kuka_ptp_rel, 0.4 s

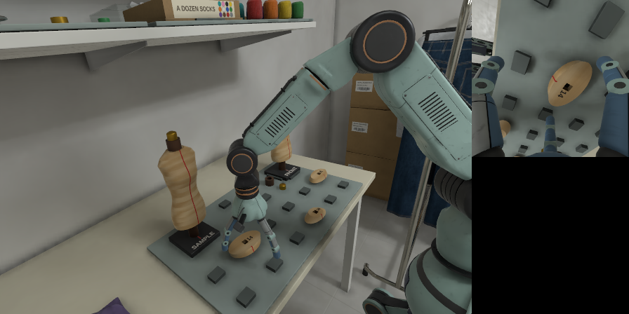R joints -41 23 104 -9 47 44, 341 311 74, -4 -1 -100, 100 3 -4, 142, tips 0 -81 146, 70 41 146, -70 40 147. Torso joints 156. Base. Camera -63 650 569, 72 -55 -41, -64 -76 -10

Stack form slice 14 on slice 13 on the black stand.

PTP_REL {A1 0.35, A2 2.44, A3 0.82, A4 -0.45, A5 -3.28, A6 0.34}
GRIP(137.8)
SET_thumb({thumb_x 0.0, thumb_y 5.3, thumb_z -0.1})
SET_index({index_x -5.1, index_y -3.0, index_z -0.1})
SET_middle({middle_x 4.9, middle_y -3.0, middle_z -0.1})
